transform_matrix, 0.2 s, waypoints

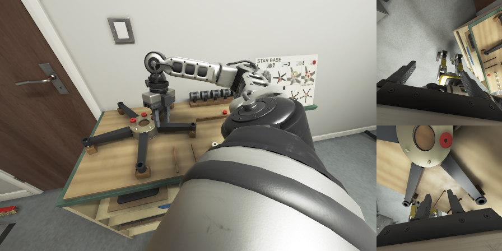R 361 -351 130, -8 18 -98, -16 -97 -17, 39. L 295 235 485, 0 0 -100, 0 -100 0, 110. Base. Head -60 42. Camera 82 -73 450, 37 -64 -67, -87 -50 0
right matrix: 0.983 -0.160 -0.084 0.361 -0.143 -0.973 0.181 -0.351 -0.111 -0.166 -0.980 0.130; gripper: 0.039
left matrix: 1.000 0.002 -0.002 0.295 0.002 -1.000 -0.001 0.235 -0.002 0.001 -1.000 0.485; gripper: 0.110
base: 0.000 0.000 0.000
head: -1.048 0.732

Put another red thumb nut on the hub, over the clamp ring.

right matrix: 0.489 0.855 -0.171 0.232 0.840 -0.409 0.357 -0.367 0.236 -0.318 -0.918 0.110
left matrix: 1.000 -0.001 -0.001 0.295 -0.001 -1.000 0.000 0.234 -0.001 0.000 -1.000 0.485
base: 0.000 0.000 0.001
head: -1.046 0.732
